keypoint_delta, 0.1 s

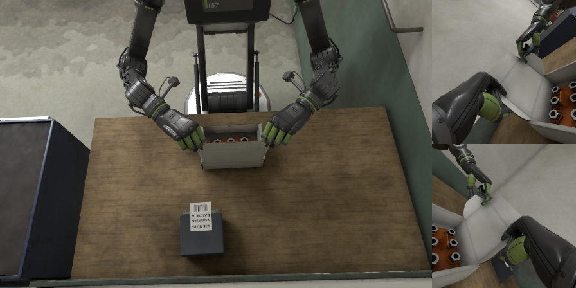R -76 772 317, 39 77 -51, 68 -61 -40, 10, tips 12 28 123, 16 62 124, 6 44 69, -10 40 61, -21 40 55. L 117 771 325, -39 75 -54, 65 64 42, 15, tips 13 -25 124, 16 -66 124, 6 -44 68, -10 -40 61, -21 -39 55. Base. Camera 1774, -3 92 39, 100 4 0

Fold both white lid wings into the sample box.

R509499503495509510500496491t503493501i499511502m500501504r500500504l500499504 L491499503503507508505498492t502504501i499492501m500500502r500500504l500500503
